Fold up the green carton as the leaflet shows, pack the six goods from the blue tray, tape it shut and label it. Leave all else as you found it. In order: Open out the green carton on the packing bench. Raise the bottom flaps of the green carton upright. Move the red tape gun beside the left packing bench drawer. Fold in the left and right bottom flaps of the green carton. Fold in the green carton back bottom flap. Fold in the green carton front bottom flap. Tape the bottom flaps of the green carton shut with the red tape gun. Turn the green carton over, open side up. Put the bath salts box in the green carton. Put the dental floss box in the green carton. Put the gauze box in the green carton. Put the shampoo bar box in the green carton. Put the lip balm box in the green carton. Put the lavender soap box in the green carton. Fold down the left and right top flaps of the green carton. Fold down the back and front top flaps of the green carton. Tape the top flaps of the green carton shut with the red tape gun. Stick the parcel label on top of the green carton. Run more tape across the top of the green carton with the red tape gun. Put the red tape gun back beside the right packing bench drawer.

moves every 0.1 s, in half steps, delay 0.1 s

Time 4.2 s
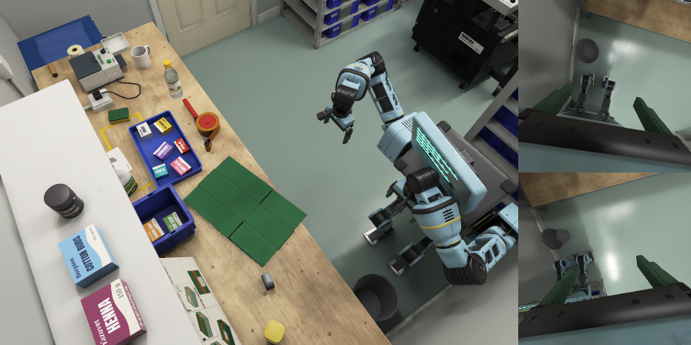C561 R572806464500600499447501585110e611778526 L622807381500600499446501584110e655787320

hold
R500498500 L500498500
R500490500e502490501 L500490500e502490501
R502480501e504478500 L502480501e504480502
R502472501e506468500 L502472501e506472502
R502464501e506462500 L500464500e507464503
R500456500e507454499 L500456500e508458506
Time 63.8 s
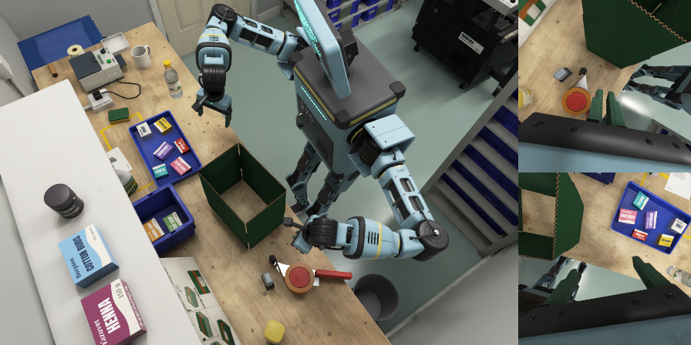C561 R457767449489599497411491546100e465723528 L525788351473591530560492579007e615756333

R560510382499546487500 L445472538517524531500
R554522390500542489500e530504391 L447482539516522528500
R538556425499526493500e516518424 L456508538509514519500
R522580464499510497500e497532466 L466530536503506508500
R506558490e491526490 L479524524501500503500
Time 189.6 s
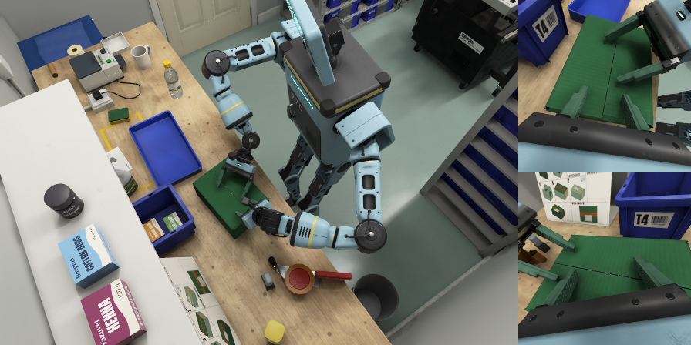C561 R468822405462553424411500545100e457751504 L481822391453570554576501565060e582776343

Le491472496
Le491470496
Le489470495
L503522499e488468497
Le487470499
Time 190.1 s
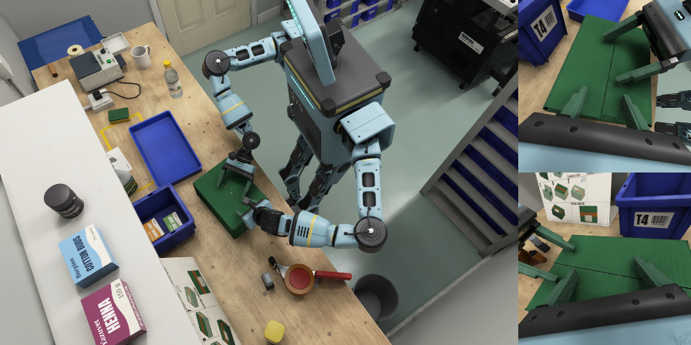C561 R468822405461552424411500545100e457752504 L482822391454570554576500565060e580768342

R499530502 Le487470499
Le485468500
Le482468501
L500522500e482466501
Le480466502
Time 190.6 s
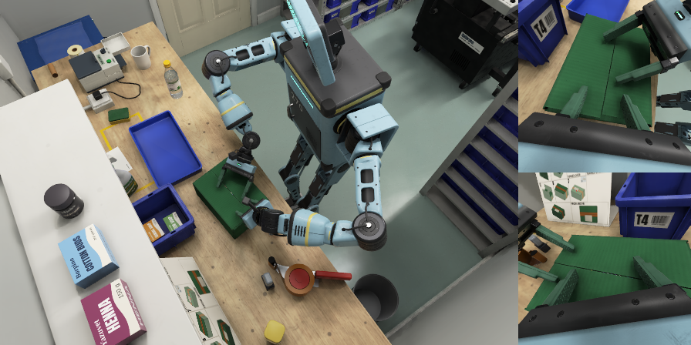C561 R468822405461553424411500545100e457752504 L482822391454571554576500565060e578759342

Le479466504
Le478466506
Le475464507
Le473464508
L499522502e473468508
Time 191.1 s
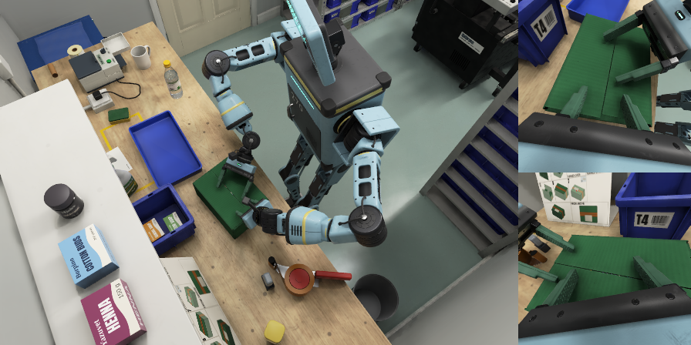C561 R468822405461553424411500545100e457752504 L482822391454571554576500565060e574749343

Le472468510
Le471470512
Le476474510
hold
hold
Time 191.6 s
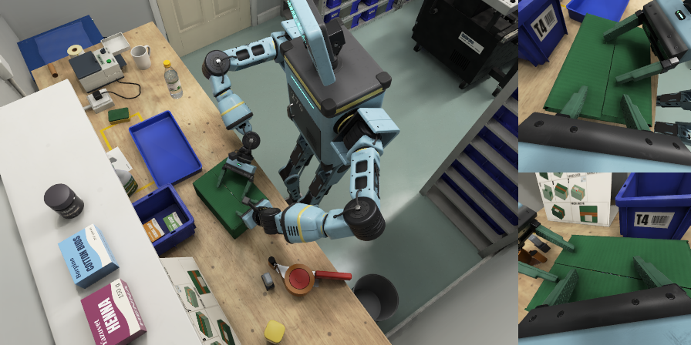C561 R468822405461553424411500545100e457751504 L482822390454571553576500565060e570741345

hold
hold
Re495534507
Re488560519
Re489570521
R499530502e493574521
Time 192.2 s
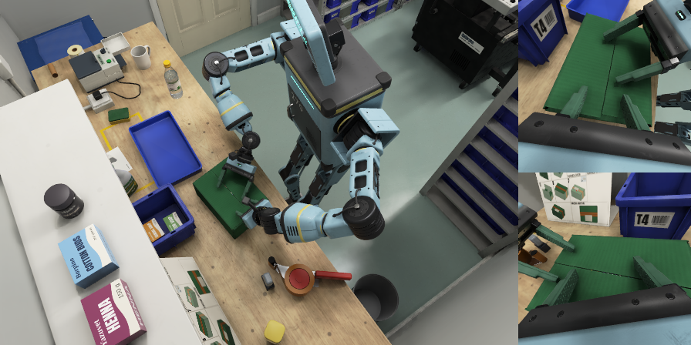C561 R468822405461553424411500545100e455757507 L482822390454571553576500565060e569740345

Re498574521
Re500574520
Re506574518
Re505558513
hold
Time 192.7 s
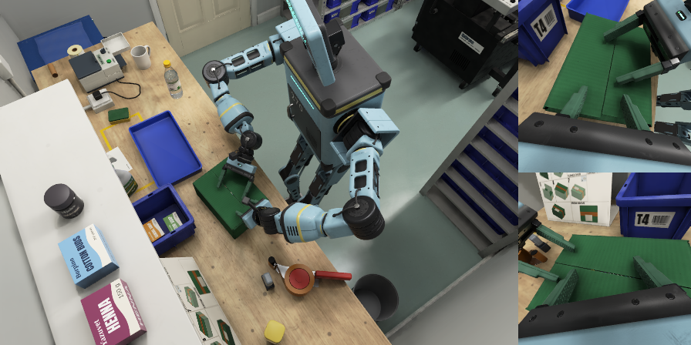C561 R468822405461553424411500546100e454775513 L482822390454571553576500565060e569740345

hold
L499514502
L503478499e513496499
L510442491501500498503e545492495
L540440462499486502500e598510489
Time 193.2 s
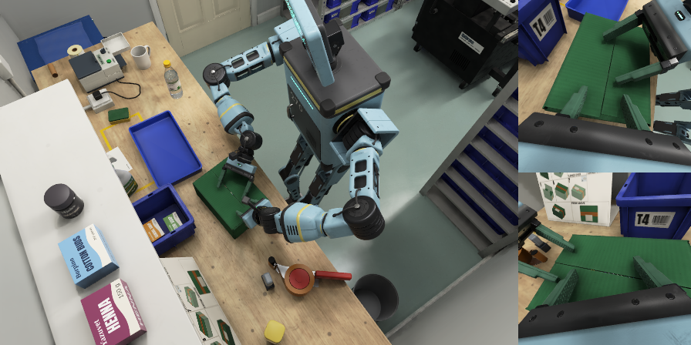C561 R468822405462553424411500545100e454778514 L482820391455572553576500564060e571740345

L573470439499474502493e642548488
L584496433504470502500e649580497
L579506435504472502500e640600513
L576510436502474501500e632614531
L580512432502472501500e625610548
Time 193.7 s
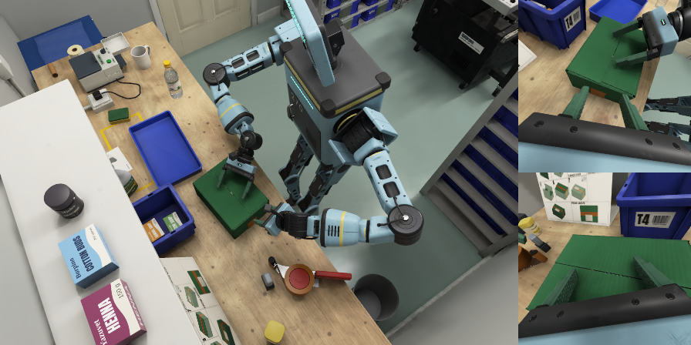C561 R468822405462553424411500545100e454778514 L500811377443570543561501579056e605755344

Re503510497 L588514424502468501496e616582564
L597518417500466500500e610552574
L603520415500466500500
L600524416501470503500
L597536417502474501500
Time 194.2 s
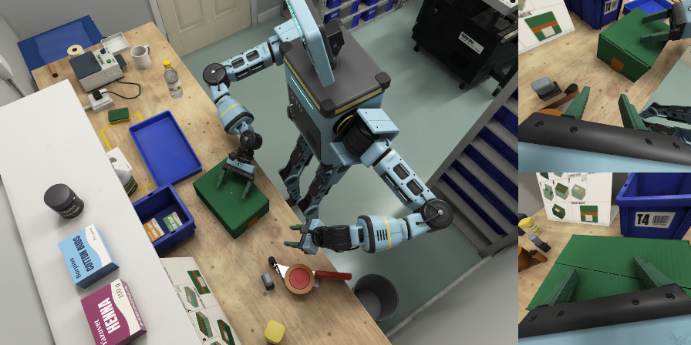C561 R468822405462553424411500545100e454779514 L524814357432568525535501594052e637776362

L593546422502476501500e550530566
L591552427500478500500e536530558
L588554428500480500500e527528550
L582552434500482500500e517522537
L550534458e509514521
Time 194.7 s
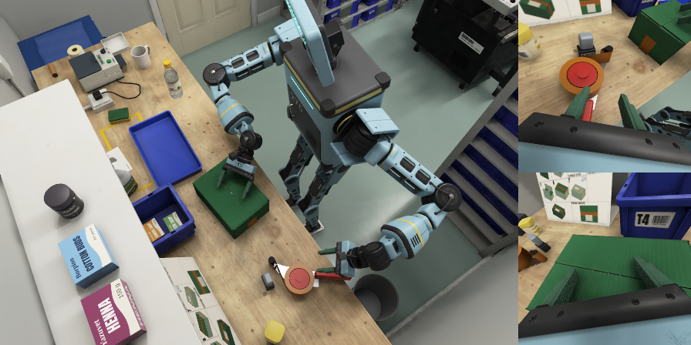C561 R468822405462553424411500545100e454779514 L550825336426567510514500599052e650785380

hold
hold
hold
L498502499
hold
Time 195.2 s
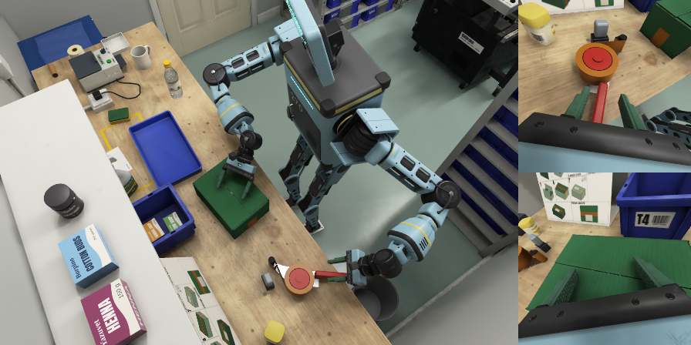C561 R468822405462553424411500545100e454778514 L557830331426567507510501600052e651787382

L490524498
L475562498
L471578497
L484568498
L496542500
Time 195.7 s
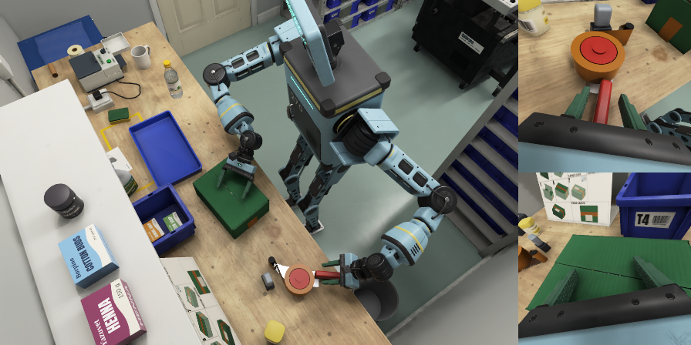C561 R468822405462553424411500545100e454779514 L552842331426567507510500599052e648789380

L498518499
hold
L499502497
L498502499503500499460
L498502499502500501460
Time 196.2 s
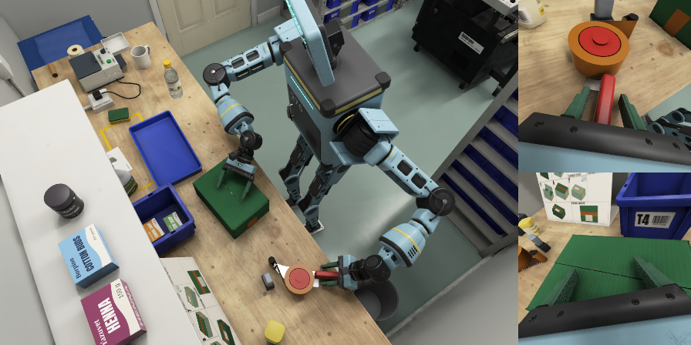C561 R468822405461553424411500545100e454779514 L552845331426567507510500599050e647790379

L499502497500500500460
L499502497500498500472
hold
hold
hold
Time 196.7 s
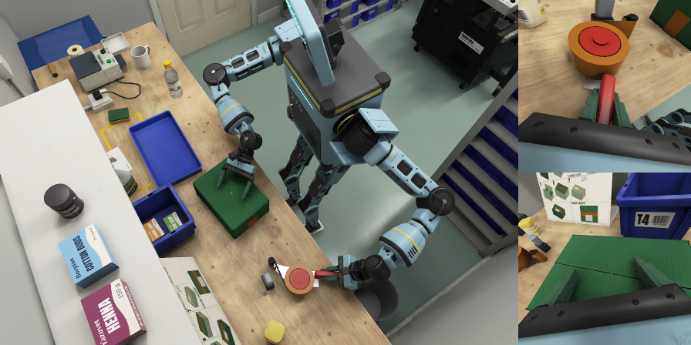C561 R468822405461553424411500545100e454779514 L552845331426567507509500600022e647791379

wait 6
L497500497
hold
hold
hold
L498454499498502499500e507488503
L493408501495506502500e513480505
L478392512486518514500e510494508
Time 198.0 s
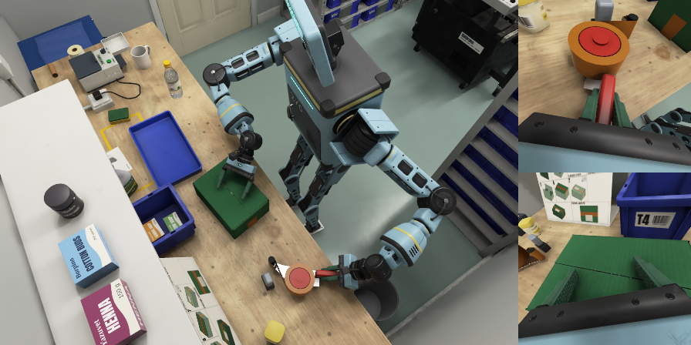C561 R468822405461553424411500545100e454779514 L552839331427568507511501599022e648789379

L466396520475530524500e501514509
L458408524466536529500
L454424526462538528500
L454432528461540527500
L454438528459540526500
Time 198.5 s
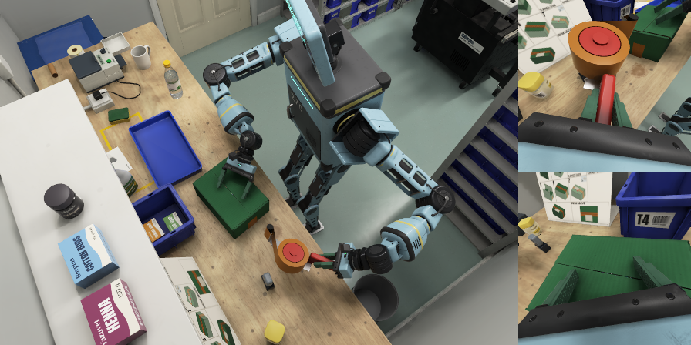C561 R468822405461553424411500545100e454778514 L543814337418555515537532587022e647791379

L454442526457536525500
L456446527456534523500
L457448525453532519500e477514482
L457446525449530518500e475506477
L455440525449526518500e478494474
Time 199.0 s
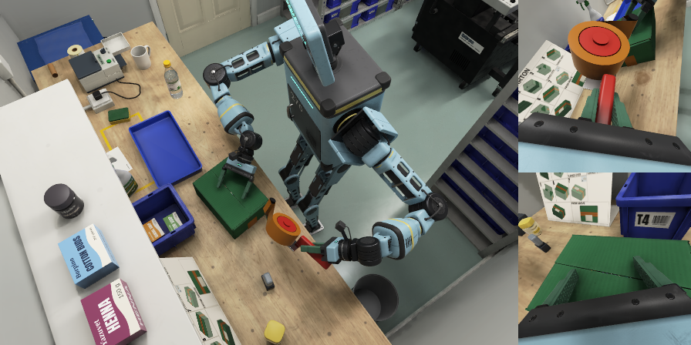C561 R468822405461553424411500545100e454778514 L531799345415547522552572547022e641794374

L456436523448522515500e476490470
L456428523445518512500e475480466
L456424523443516511500e474472463
L457418521443516511500e469464459
L454418522443514511500e464452457
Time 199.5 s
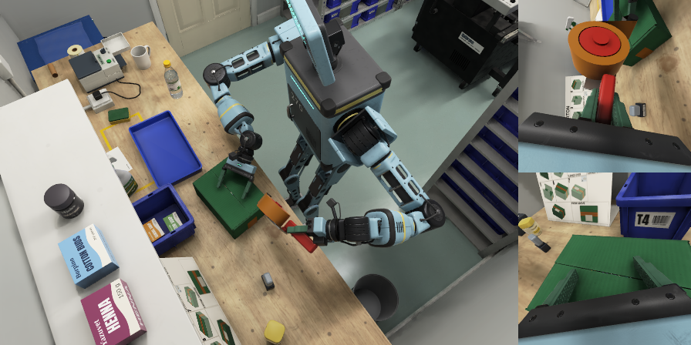C561 R468822405461553424411500545100e454778515 L519779352413548513547588492022e634789365

L438422528445512507500e459428448
L421422539448512504500e445398440
L399450549463510495500
L384466556475504492500
L379476556480500490500
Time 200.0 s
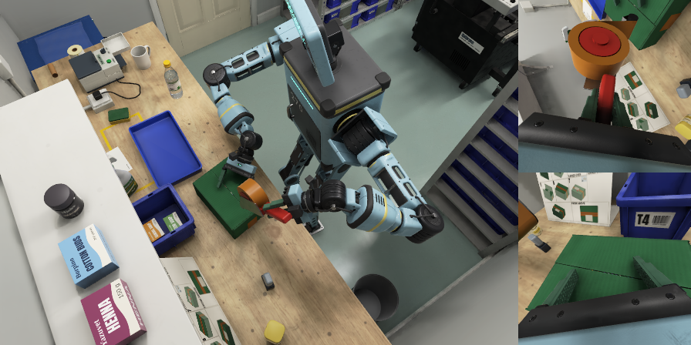C561 R468822405461553424411500545100e454779514 L498761362414551499544573448022e619765349

L378482558484500487500
L376482559486502486500
L373482560486500486500
L374484562485500485500
L379488567485500485500
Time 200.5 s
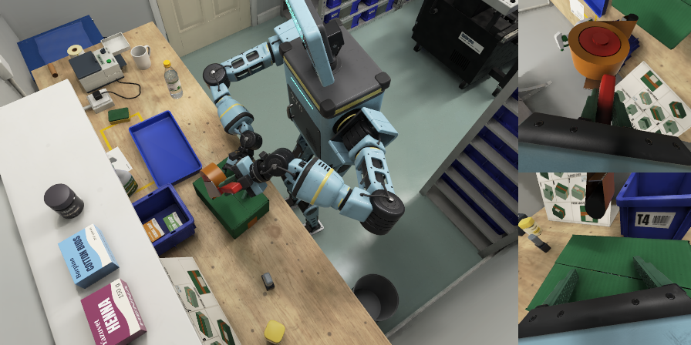C561 R468822405461553424411500545100e454779514 L465756379422561490552556436022e580733346

L396500582484498487500e363436573
L420516599484498487500e377448583
L438526606482500486500e386462591
L448534610483500484500e395474597
L452536614483500484500e400484606
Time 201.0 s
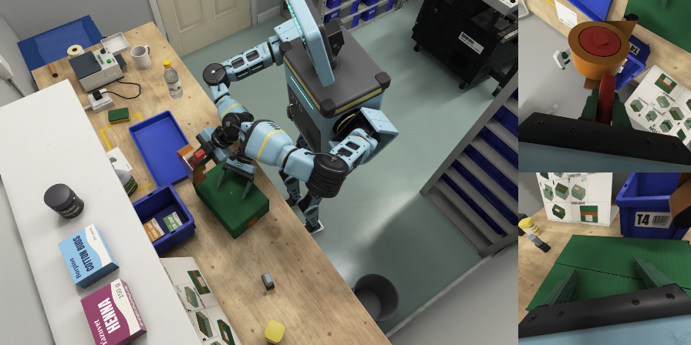C561 R468822405461553424411500545100e454778514 L442759406431569477559535427022e543717367

L452538614483500484500e405496614
L456540612482500486500e416506619
L462548606484500487500e427518619
L482570584484500487500e443528595
L503588555486500488500e457534567
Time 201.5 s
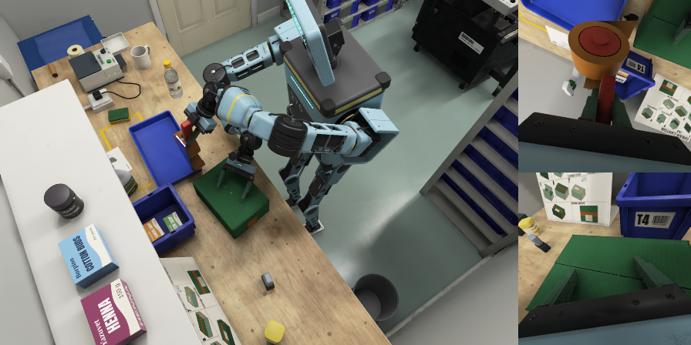C561 R468822405461553424411500545100e454778514 L431772436442573464563513424022e518716399

L513588531489500489500e470534542
L519574517490500492500
L522550500494500493500
L522524483
L520506472
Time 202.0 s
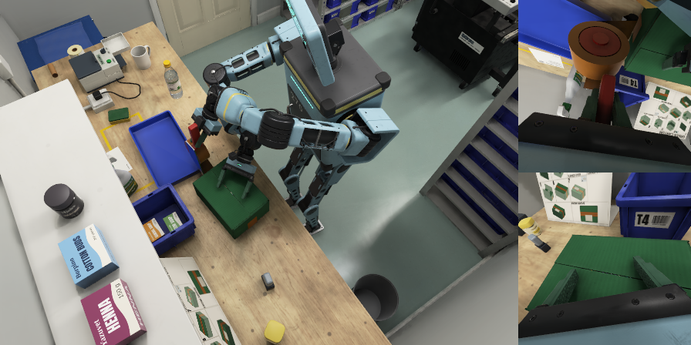C561 R468822405461553424411500545100e454778514 L436791442448574457564500423022e510724410

L521506470
L516504476
hold
hold
L504502491
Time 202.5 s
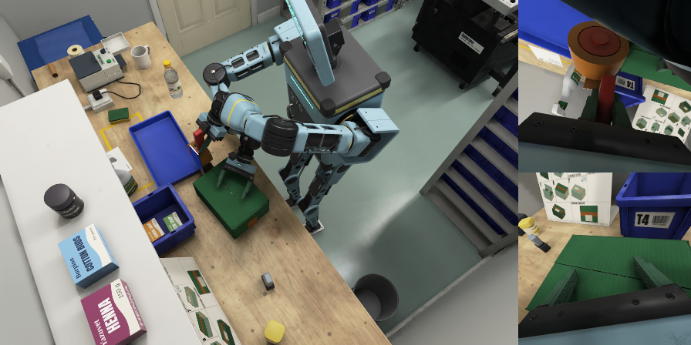C561 R468822405462553424411500545100e454778515 L439792439446574460564506423022e513723403

hold
Le493512501
Le487530490
Le485542483
Le485546483
Le489540489
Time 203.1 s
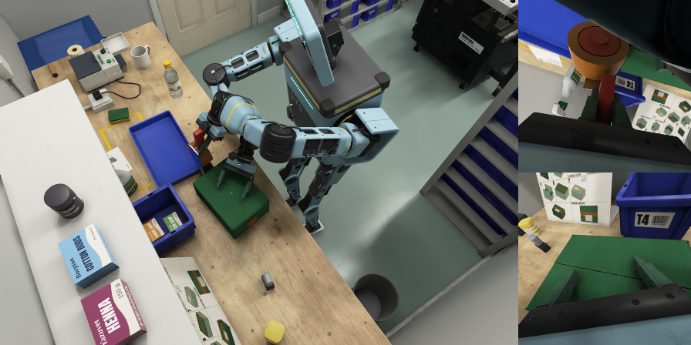C561 R468822405461553424411500545100e454779514 L439792439446574460564505423022e511729399

L503502488
hold
hold
hold
L504484491
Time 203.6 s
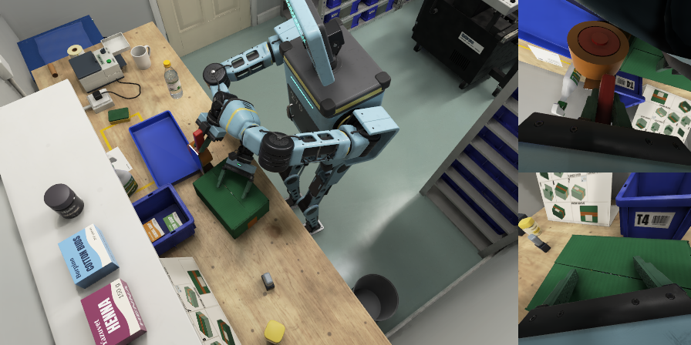C561 R468822405462553424411500545100e454778515 L439791439446574461564506423022e510734397

L504466491
L504456491
L506456492
L504460491
L504462491
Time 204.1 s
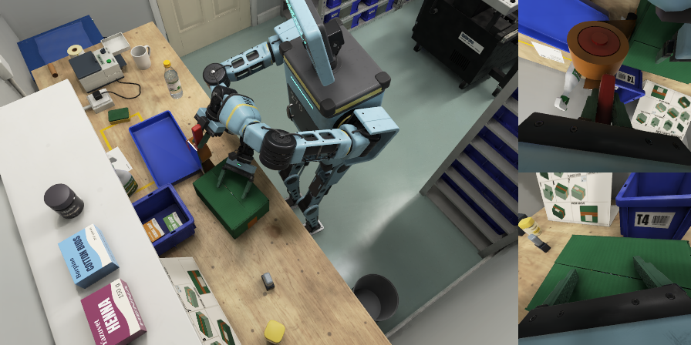C561 R468822405462553424411500545100e454778514 L439783439446574460564505423022e511730396

L501466492
L503470493
L502472494
L500474494490502494500
L496488500487502490500
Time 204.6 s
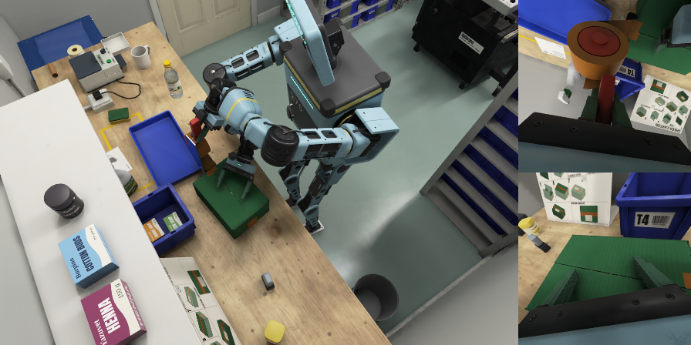C561 R468822405461553424411500545100e454778514 L439774438447574459564504423022e513726398

L491502507484500487500
L489512511488500488500
L490516509493500495500
L491522505497500497500
L492526503497500497500
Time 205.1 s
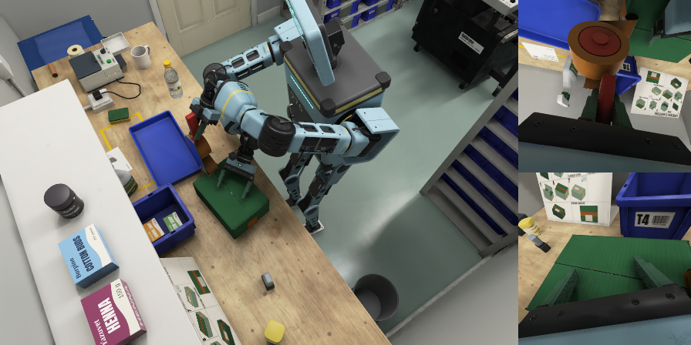C561 R468822405461553424411500545100e454778514 L437774440454573451563489424022e510726406

L494526500
L494524498
hold
hold
R499506502 L495516496
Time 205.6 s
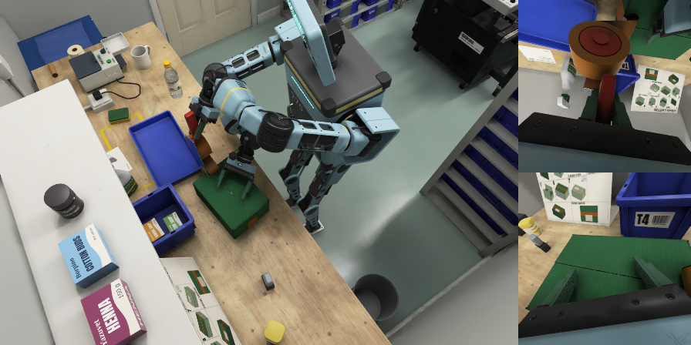C561 R468822405461553424411500545100e454778515 L437774441456572447563484424022e509727409

R506488502508506497490 L495512496
R532484500502524501500
R566488502496542505489e540524419
R586498508495550507500e562536398
R583504509493550506500e572540400
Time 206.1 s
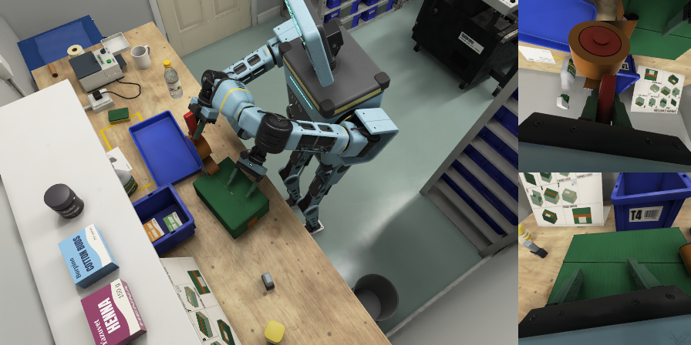C561 R478820406446553435423500564080e458781505 L437774441456573448563484424022e509727409

R552524506495532502500 Le502498494
R516542504 L500512496
R497532503500502500500 L516512478
L533512453506500502500
R498532499 L543512438
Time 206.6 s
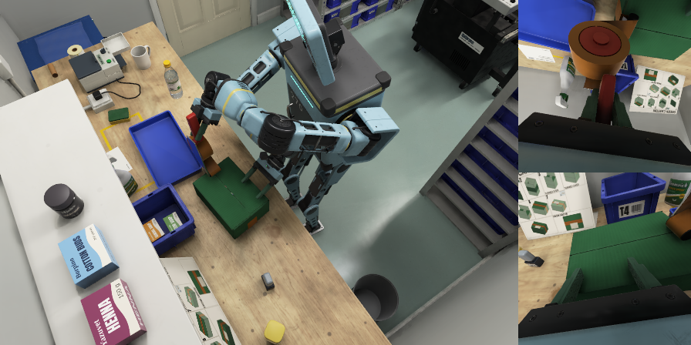C561 R487821408432547444436500577080e469787492 L440774438455573448563485424022e511725406

L545512434507500503500
L546512437
R497532501 L545512439506500502500e541494428
L545512439506500502500e544494432
L546512437e546500432
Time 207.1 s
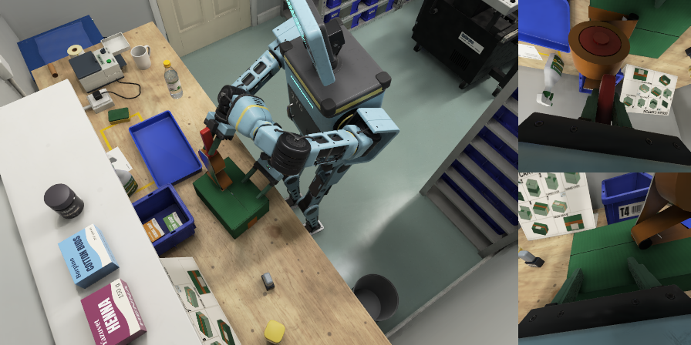C561 R487821407432546443436500577080e469787492 L453774422454573450563488423022e520723387

L546512437506498502500e547504433
L546512437e550506436
L546512437506500502500e557506437
L546512437506500502500
L546512437506500502500
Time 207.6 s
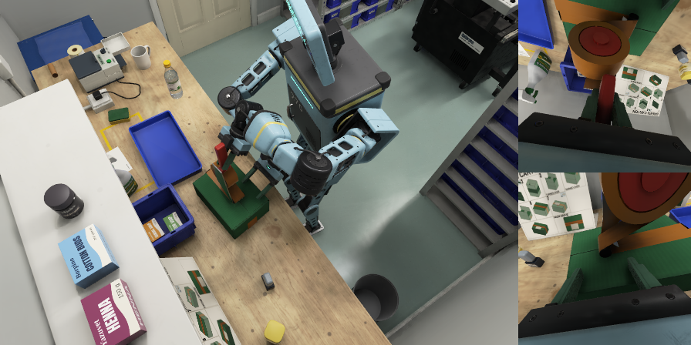C561 R487821407432546443436500577080e469788492 L465773407453573451563490423022e533722371

L546512437505500504500
L545512439507500505500
L544512442508500506500
L539510447514500508500
L533510451517500511500
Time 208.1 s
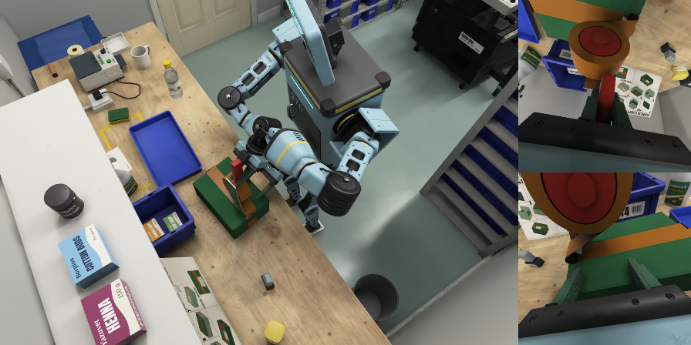C561 R487821407432546443436500577080e469788492 L478773392450573454563495423022e551725357

L533510453519500512500
L534510454521498513500e589538463
L539514447524498516500e609552463
L544514442529500523500e632570468
L550522432532500526500
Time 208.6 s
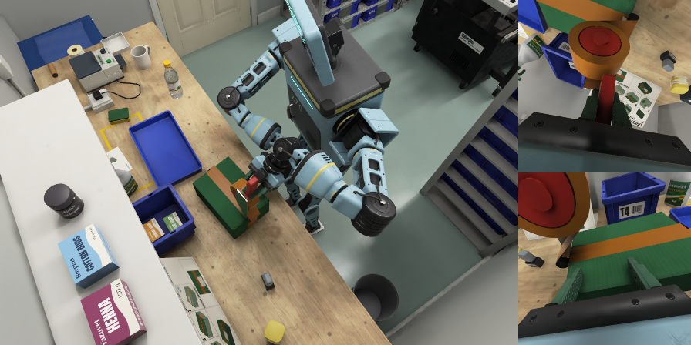C561 R487821407432546443436500577080e469788492 L488773379439573468563519424022e575736346

L554530427534500527500
L556534424536500528500
L557534426534498527500
L551546435533498529500
L540554445538500533500e604566563
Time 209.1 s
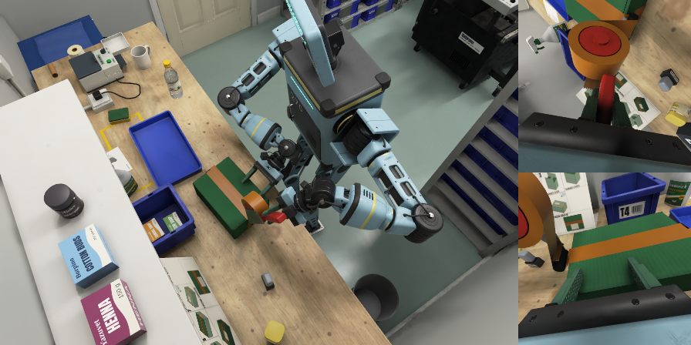C561 R487821407432546444436500577080e469788492 L503781361421560491551559438022e617761348

L538562451541500532500e583554561
L535562452539498531500e564552555
L531556457533496531500e543556548
L523554466529498525500e524568540
L507540488520500515500e506548522
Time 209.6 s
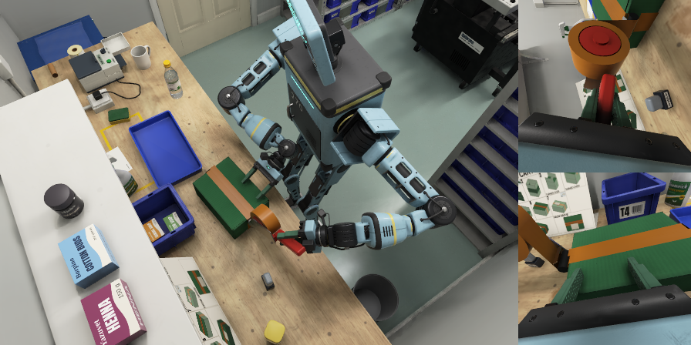C561 R487821407432546443436500577080e469787492 L513797349407535508530588463022e638777363

L488518508508500508500e497510501
L486508514e496494494
L490502513e497502497
Le494510500
hold
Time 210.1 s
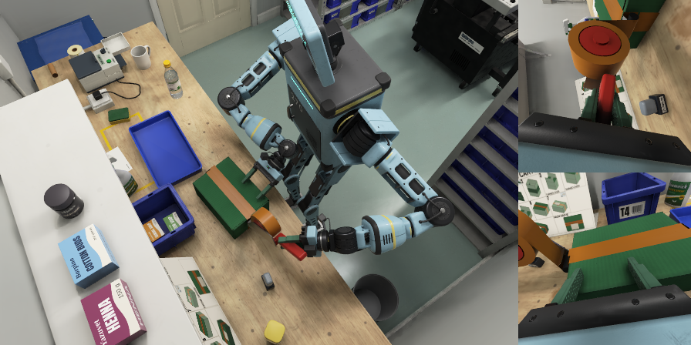C561 R487821407431546444437500577080e469788492 L513801348405531508527590466022e639781365

hold
L495506507
L497514501
L497524501
L497528501
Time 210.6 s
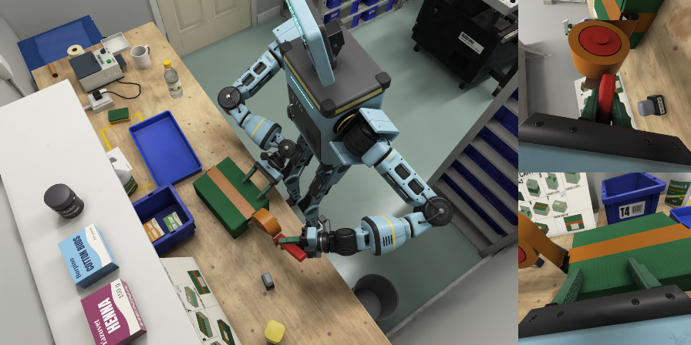C561 R487821407432546443436500577080e469787492 L513803348405531509526591467022e639783366

L497530503
L497528503
L489506511494500493500
L481476520484500482500e491424464
L475460529478502480500e482414460
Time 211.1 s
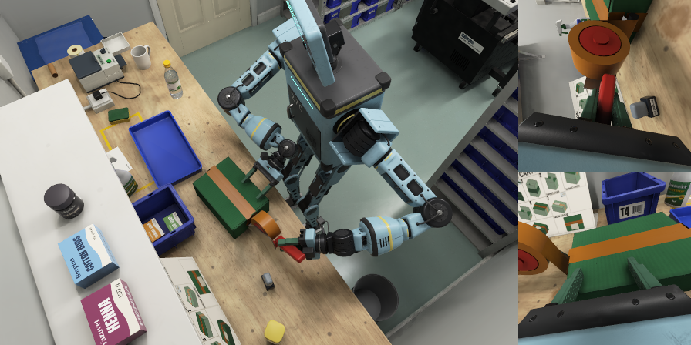C561 R487821407431546443436500577080e469788492 L512808349407535507530588463022e638783366

L474458530478502480500e476446468
L471460533478502480500
L466460534475500481500
L466468536476500479500
L465466537476500479500
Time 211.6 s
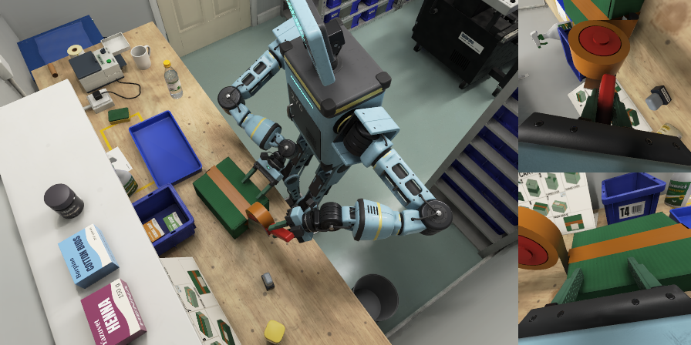C561 R487821407431546443436500577080e469787492 L505797358416555496547567443022e630768355

L481474520484500487500
L505488489498500499500
L524500469510500508500
L530502460511500511500
L528500460511500509500e546528530
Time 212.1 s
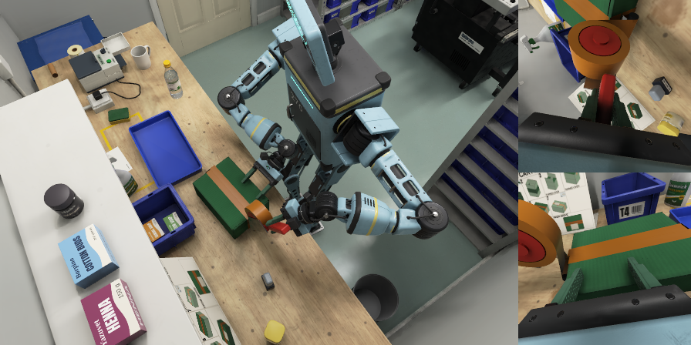C561 R487821407431546444437500577080e469787492 L505793358420559492550561439022e625766352

L526500463511500509500
L519500471508498508500
L509500484
hold
hold
